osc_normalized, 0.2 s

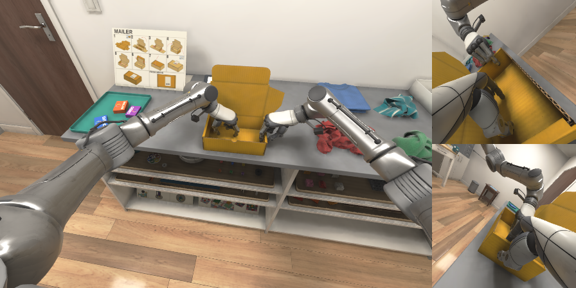R 707 -101 46, 2 26 -97, 0 97 26, 0, tips 18 44 132, 18 64 135, 7 48 68, -11 47 60. L 746 58 19, 15 -2 -99, -3 100 -3, 34, tips 13 -16 133, 17 -86 136, 7 -47 80, -11 -44 71. Base. Head 9 46. Camera 131 11 591, 69 10 -72, 15 -99 0

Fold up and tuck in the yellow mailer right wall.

[-0.003, -0.001, 0.010, 0.000, 0.000, 0.000, 1.00, -0.006, -0.073, 0.028, -0.010, 0.082, 0.031, 0.000, 0.000, 0.000, 0.000, 0.000, 0.000, 0.000, 0.000, 0.000, 0.000, 0.000, 0.000, 0.34, 0.000, 0.000, 0.000, -0.006, 0.000, -0.006, 0.000, 0.000, 0.000, 0.000, 0.000, 0.000, 0.000, 0.000, 0.000, 0.000, 0.000]
